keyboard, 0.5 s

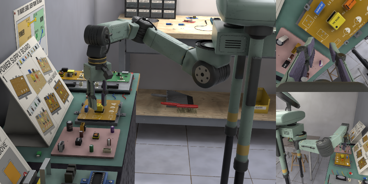R -132 583 1358, 0 100 0, 81 0 59, 34. Base. Camera 669, 1 37 93, 100 -2 0

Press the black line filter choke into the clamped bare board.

> d2 f17 s101 q42
